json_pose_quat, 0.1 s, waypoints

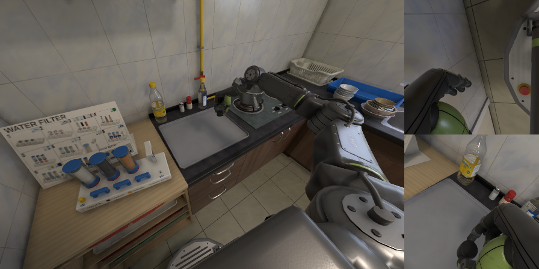R 566 -350 1047, -11 23 -97, 92 39 -1, 14, tips 16 25 124, 15 64 125, 7 45 62, -10 43 55, -22 42 51. L 29 256 496, -76 -24 -61, -39 -59 71, 96, tips 15 12 123, 21 -106 124, 4 -106 125, -13 -107 122, -28 -104 102. Base. Head -25 45. Camera 96 -35 1444, 64 -30 -71, -42 -91 0
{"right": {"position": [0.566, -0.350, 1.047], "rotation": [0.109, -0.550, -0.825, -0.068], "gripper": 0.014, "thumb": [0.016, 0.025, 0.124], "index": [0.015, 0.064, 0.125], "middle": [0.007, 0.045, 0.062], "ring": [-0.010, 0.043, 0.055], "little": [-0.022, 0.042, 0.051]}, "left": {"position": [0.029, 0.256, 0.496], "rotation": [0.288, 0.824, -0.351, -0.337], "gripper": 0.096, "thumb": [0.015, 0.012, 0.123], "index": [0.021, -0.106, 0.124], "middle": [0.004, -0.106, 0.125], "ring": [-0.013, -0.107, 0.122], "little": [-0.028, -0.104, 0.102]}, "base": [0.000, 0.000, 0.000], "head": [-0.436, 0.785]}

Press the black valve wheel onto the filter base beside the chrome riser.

{"right": {"position": [0.556, -0.324, 1.037], "gripper": 0.000, "thumb": [0.017, 0.034, 0.122], "index": [0.016, 0.055, 0.123], "middle": [0.007, 0.045, 0.063], "ring": [-0.010, 0.044, 0.055]}, "left": {"position": [0.028, 0.256, 0.496], "rotation": [0.289, 0.824, -0.352, -0.337]}, "head": [-0.434, 0.785]}
